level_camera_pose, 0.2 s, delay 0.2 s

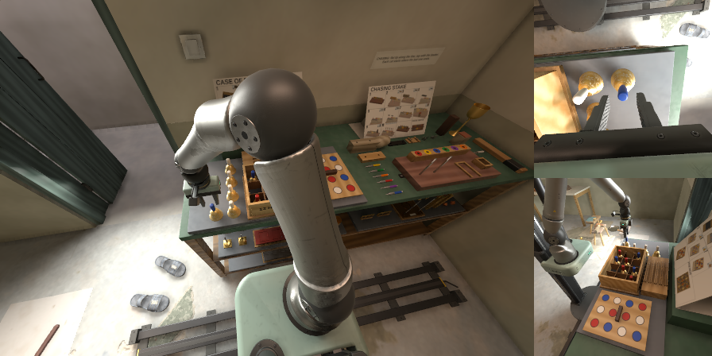R -213 575 352, 0 100 0, -98 0 -18, 40. Camera 703, 0 77 63, 100 0 0
R447644338500600500402500482040

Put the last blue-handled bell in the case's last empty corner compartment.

R447649338500600500402500482040
